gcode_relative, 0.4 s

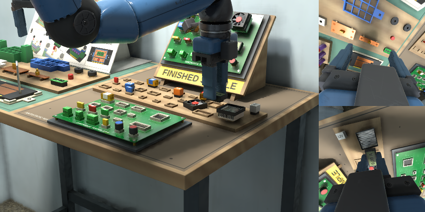R 514 -383 885, 1 0 -100, -99 16 -1, 24. L 532 174 956, 9 -1 -100, 14 -99 2, 94. Base. Camera -413 -874 1217, 78 53 -33, 56 -83 -2

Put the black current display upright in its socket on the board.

T1 G91 G1 X-79.3 Y42.2 Z0.1 A0.0 B0.3 C1.9 S0.0
